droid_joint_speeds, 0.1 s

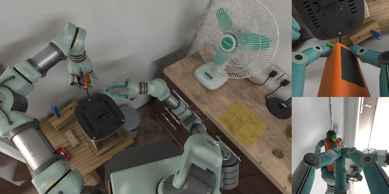R joints 45 19 -39 110 -108 53 79, 489 99 412, 15 99 -3, -85 15 50, 0, tips 0 -6 147, 6 4 148, -7 4 147. L joints 109 33 -88 87 -122 129 132, 527 190 438, 0 1 -100, -54 84 1, 40, tips 0 29 146, 22 -13 146, -26 -16 146. Torso joints 379. Base. Camera 27 130 1066, 50 -25 -83, -26 -96 13

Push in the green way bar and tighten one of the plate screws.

[0.00, 0.00, 0.00, 0.00, 0.00, 0.00, 0.00, 1.00, 0.000, 0.000, 0.000, 0.000, 0.000, 0.000, 0.000, 0.000, 0.000, 0.00, 0.00, 0.00, 0.00, 0.00, 0.00, 0.00, 0.82, 0.000, 0.000, 0.000, 0.000, 0.000, 0.000, 0.000, 0.000, 0.000, 0.000, 0.000, 0.000, 0.00]
